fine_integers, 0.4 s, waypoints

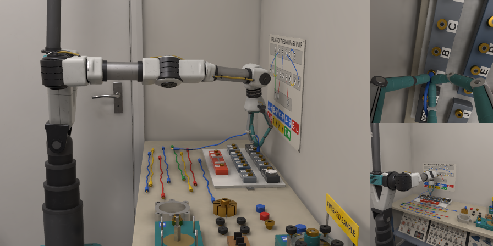R 799 -32 77, 12 10 -99, -93 35 -8, 4, tips 0 -10 198, 5 3 197, -8 6 199. Base. Camera 351 -1933 583, 8 97 -21, 100 -8 0
79921,-3190,7671,-17070,24496,182,438,0,-983,19790,521,344,19696,-769,589,19872,0,0,0

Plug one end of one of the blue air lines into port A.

77676,-4749,9737,-17958,23945,340,2472,0,-1701,19944,1476,923,19971,-1889,1049,20014,-22,3,1
